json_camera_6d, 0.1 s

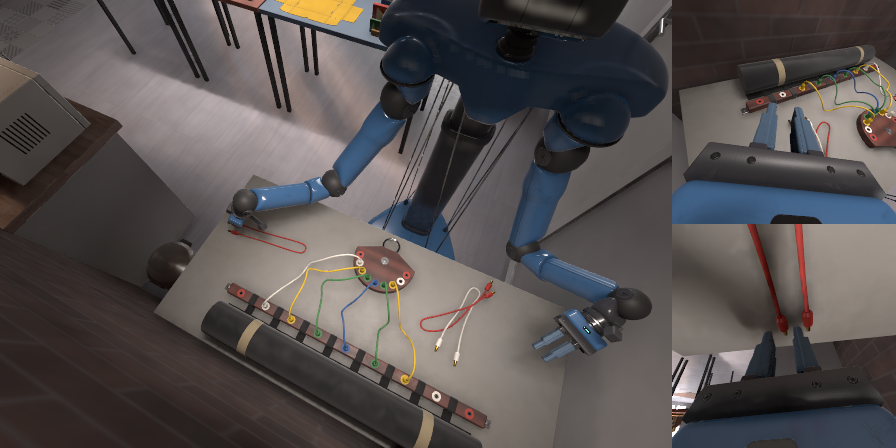R -371 -13 1156, -38 25 89, -35 85 -39, 27. L 520 320 769, -78 59 20, -49 -78 39, 22. Base. Camera 1080, -1 -43 -90
{"right": {"position": [-0.371, -0.013, 1.156], "rotation": [0.853, 0.465, 0.237, -0.353, 0.848, -0.395], "gripper": 0.027}, "left": {"position": [0.520, 0.320, 0.769], "rotation": [-0.386, -0.203, -0.900, -0.489, -0.782, 0.386], "gripper": 0.022}, "base": [0.000, 0.000, 0.000]}

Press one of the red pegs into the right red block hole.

{"right": {"position": [-0.368, -0.005, 1.172], "rotation": [0.866, 0.432, 0.253, -0.312, 0.861, -0.401], "gripper": 0.027}, "left": {"position": [0.520, 0.320, 0.769], "rotation": [-0.385, -0.203, -0.900, -0.489, -0.782, 0.386], "gripper": 0.022}, "base": [0.000, 0.000, 0.000]}
